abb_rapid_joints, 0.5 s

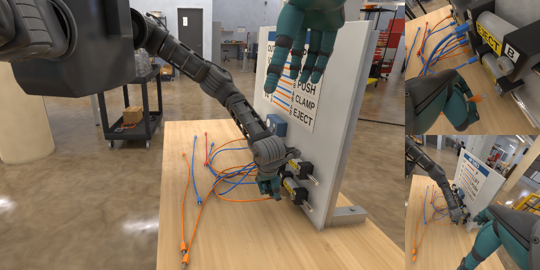R joints 107 62 -94 95 -53 75 148, 512 -244 513, -17 7 -98, 39 92 0, 96, tips 15 -12 123, 21 106 124, 4 106 125, -13 107 122. L joints 56 13 -91 63 -131 83 -4, 557 97 51, 33 -23 -92, 33 -88 34, 1, tips 18 -36 105, 18 -59 108, 6 -45 63, -10 -43 56. Torso joints 570. Base. Camera 478 -629 575, -22 90 -38, 97 24 0
T_ROB_R: MoveAbsJ [107.1,62.2,-93.9,94.7,-52.9,74.5,148.1], vmax, fine, tool0;
T_ROB_R: g_MoveTo 96.0;
T_ROB_R: Set_thumb [15.0,-12.1,123.1];
T_ROB_R: Set_index [21.1,105.7,124.2];
T_ROB_R: Set_middle [4.0,106.3,125.3];
T_ROB_R: Set_ring [-12.5,106.7,121.6];
T_ROB_L: MoveAbsJ [56.4,13.1,-91.2,63.2,-131.5,83.4,-3.6], vmax, fine, tool0;
T_ROB_L: g_MoveTo 1.2;
T_ROB_L: Set_thumb [17.9,-35.9,104.9];
T_ROB_L: Set_index [18.1,-58.9,108.3];
T_ROB_L: Set_middle [6.3,-45.3,63.1];
T_ROB_L: Set_ring [-9.9,-42.6,55.7];
Set_torso [570.3];
Set_base [0.0,0.0,0.0];

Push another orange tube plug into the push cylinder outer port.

T_ROB_R: Set_thumb [14.9,-12.0,123.1];
T_ROB_L: MoveAbsJ [56.5,12.1,-91.4,60.9,-132.5,82.4,-2.7], vmax, fine, tool0;
T_ROB_L: g_MoveTo 0.0;
T_ROB_L: Set_thumb [19.9,-53.9,94.9];
T_ROB_L: Set_index [23.1,-36.9,91.3];
T_ROB_L: Set_middle [6.4,-44.9,63.4];
T_ROB_L: Set_ring [-9.9,-43.5,55.7];
